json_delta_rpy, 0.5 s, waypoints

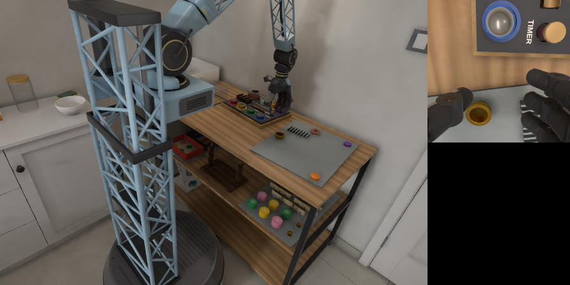R 682 -56 903, 1 0 -100, 99 -11 1, 62, tips 0 -44 176, 30 41 178, 0 42 178, -30 42 178. Base. Camera -413 -721 1499, 59 59 -55, 73 -68 5

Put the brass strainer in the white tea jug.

{"arm": {"position": {"x": -47.5, "y": -80.9, "z": -46.9}, "rotation": {"roll": 0.3, "pitch": 0.2, "yaw": 0.4}, "thumb": {"thumb_x": 0.0, "thumb_y": -0.7, "thumb_z": 0.0}, "index": {"index_x": 0.0, "index_y": 0.3, "index_z": 0.0}, "middle": {"middle_x": 0.0, "middle_y": 0.1, "middle_z": 0.0}, "ring": {"ring_x": 0.0, "ring_y": 0.3, "ring_z": 0.0}}}
